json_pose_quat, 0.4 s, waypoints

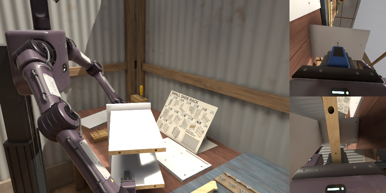R 400 -376 171, 1 100 0, 0 0 -100, 16. L 437 86 172, 3 -100 -1, 0 -1 100, 42. Base. Camera 371 -1056 711, 13 94 -31, 99 -14 1
{"right": {"position": [0.400, -0.376, 0.171], "rotation": [0.708, -0.707, 0.003, -0.006], "gripper": 0.016}, "left": {"position": [0.437, 0.086, 0.172], "rotation": [0.705, 0.709, 0.012, 0.009], "gripper": 0.042}, "base": [0.000, 0.000, 0.000]}

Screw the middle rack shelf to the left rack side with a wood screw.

{"right": {"position": [0.400, -0.361, 0.170], "rotation": [0.707, -0.707, -0.013, 0.003], "gripper": 0.000}, "left": {"position": [0.434, 0.069, 0.174], "rotation": [0.707, 0.707, 0.008, 0.007], "gripper": 0.032}}
